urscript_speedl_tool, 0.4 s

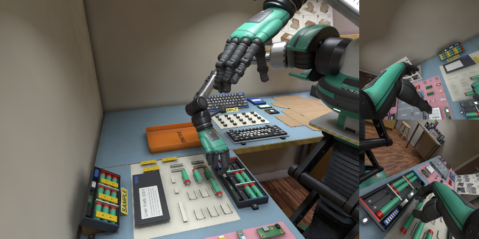R 119 474 642, 2 100 -6, 49 -6 -87, 26, tips 15 26 125, 24 67 125, 7 67 126, -10 40 66, -22 39 60. L 127 123 458, 0 100 0, 90 0 44, 96, tips 15 12 123, 21 -106 124, 4 -106 125, -13 -107 122, -28 -104 102. Base. Camera 531, -1 41 91, 100 3 0

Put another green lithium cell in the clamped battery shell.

speedl(in_tool([-0.072, -0.040, 0.006, 0.14, -0.02, 1.40]), a=5) # right
rq_move(187) # right
set_thumb([0.000, 0.000, 0.000]) # right
set_index([0.000, 0.000, 0.000]) # right
set_middle([0.000, 0.000, 0.000]) # right
set_ring([0.000, 0.000, 0.000]) # right
set_little([0.000, 0.000, 0.000]) # right
speedl(in_tool([0.000, 0.000, 0.000, 0.00, 0.00, 0.00]), a=5) # left
rq_move(0) # left
set_thumb([0.000, 0.000, 0.000]) # left
set_index([0.000, 0.000, 0.000]) # left
set_middle([0.000, 0.000, 0.000]) # left
set_ring([0.000, 0.000, 0.000]) # left
set_little([0.000, 0.000, 0.000]) # left
set_base([0.000, 0.000, 0.000])
